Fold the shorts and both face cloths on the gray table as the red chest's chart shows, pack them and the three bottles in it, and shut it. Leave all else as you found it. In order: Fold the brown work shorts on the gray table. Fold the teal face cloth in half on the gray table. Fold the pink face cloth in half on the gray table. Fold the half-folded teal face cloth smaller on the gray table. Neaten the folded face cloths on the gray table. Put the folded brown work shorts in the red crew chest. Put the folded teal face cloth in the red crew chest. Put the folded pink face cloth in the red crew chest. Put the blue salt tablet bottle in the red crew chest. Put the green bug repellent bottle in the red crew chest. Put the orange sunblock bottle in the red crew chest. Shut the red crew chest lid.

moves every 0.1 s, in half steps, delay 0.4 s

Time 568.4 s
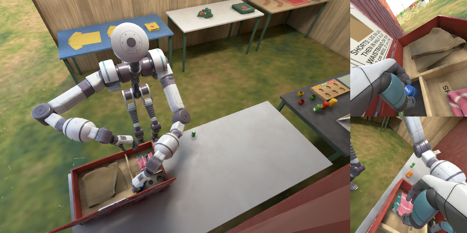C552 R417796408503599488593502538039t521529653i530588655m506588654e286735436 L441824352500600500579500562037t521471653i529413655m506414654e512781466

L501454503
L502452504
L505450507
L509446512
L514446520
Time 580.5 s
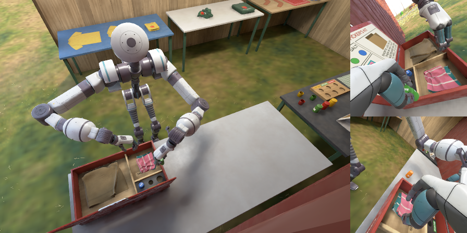C552 R417796408503599488593502538039t521529653i530588655m506588654e286735436 L474791382500600501579499562018t522461653i530423654m506422654e547775488

L463526451
L466532455
L469536461
L477540468
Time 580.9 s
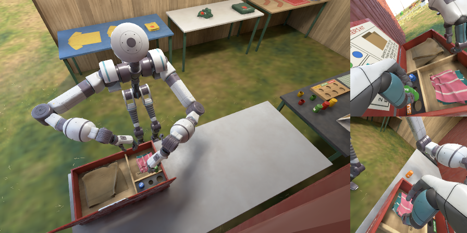C552 R417796408503599488593502538039t521529653i530588655m506588654e286735436 L466795372500600501579499561018t522461653i530423654m506422654e539775481

L483542474
L486544480
L491542488
L496540495e495512504
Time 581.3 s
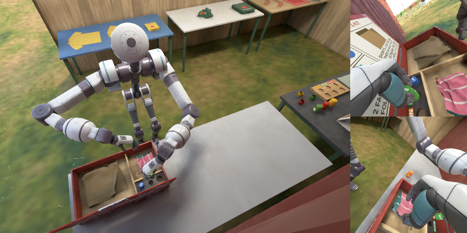C552 R417796408503599488593502538039t521529653i530588655m506588654e286735436 L459803362500600501579499561018t522461653i530423654m506422654e529776473

L498534496
L500522500
hold
hold
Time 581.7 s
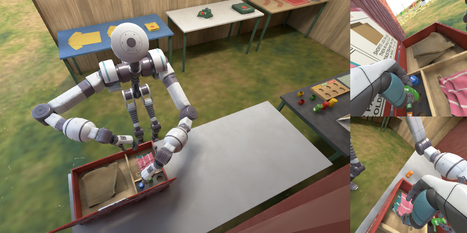C552 R417796408503599488593502538039t521529653i530588655m506588654e286735436 L457811359500600500579500562018t522461653i530423654m506422654e525779473

hold
hold
L500504500
L500506500
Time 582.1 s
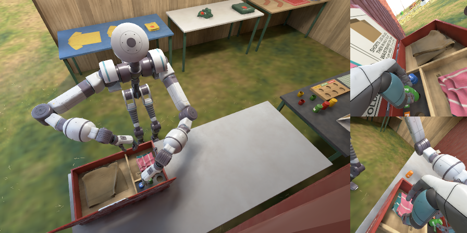C552 R417796408503599488593502538039t521529653i530588655m506588654e286735436 L457814359500600500579500562018t522461653i530423654m506422654e525780473

L500508500
L498508499
L500510500
L500510500
L500510500
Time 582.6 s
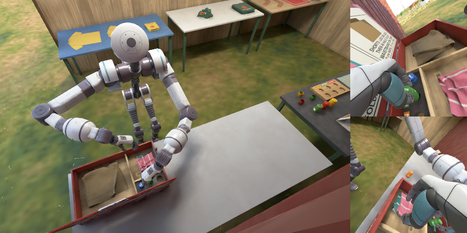C552 R417796408503599488593502538039t521529653i530588655m506588654e286735436 L457815359500600500579500562018t522461653i530423654m506422654e525780473

L500510500
L500512500
L500512500
L500510500
